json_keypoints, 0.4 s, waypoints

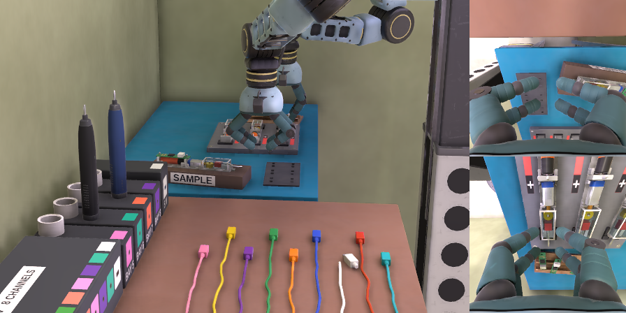R 267 -190 54, 0 -14 -99, 100 -2 0, 24, tips 18 -20 131, 19 20 131, -19 20 131, -19 -20 131. L 301 207 74, 0 0 -100, 100 -3 0, 20, tips 18 18 109, 19 -19 109, -19 -18 109, -19 18 109. Base. Camera 222 1682 526, 8 -95 -30, -100 -9 0
{"right": {"points": [267.4, -173.9, 173.0, 245.1, -189.8, 54.1, 288.9, -190.5, 54.1], "thumb": [18.4, -19.9, 130.7], "index": [18.6, 20.2, 131.0], "middle": [-18.6, 20.0, 131.3], "ring": [-18.6, -19.9, 131.5]}, "left": {"points": [301.7, 207.1, 194.4, 321.6, 206.0, 74.3, 281.1, 207.3, 74.4], "thumb": [18.5, 18.1, 108.8], "index": [18.6, -18.6, 109.3], "middle": [-18.6, -17.8, 109.0], "ring": [-18.6, 18.1, 109.1]}, "base": [0.0, 0.0, 0.000]}

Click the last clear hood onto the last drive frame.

{"right": {"points": [267.5, -173.1, 172.5, 251.9, -189.1, 53.6, 282.2, -189.6, 53.5], "thumb": [18.4, -13.5, 130.7], "index": [18.6, 12.2, 130.9], "middle": [-18.6, 12.1, 131.2], "ring": [-18.6, -10.4, 131.5]}, "left": {"points": [302.0, 206.4, 194.3, 321.7, 205.4, 74.3, 281.5, 206.7, 74.4], "thumb": [18.5, 18.7, 108.9], "index": [18.6, -18.4, 109.2], "middle": [-18.6, -17.5, 109.2], "ring": [-18.6, 17.7, 108.9]}, "base": [0.2, -0.3, 0.000]}
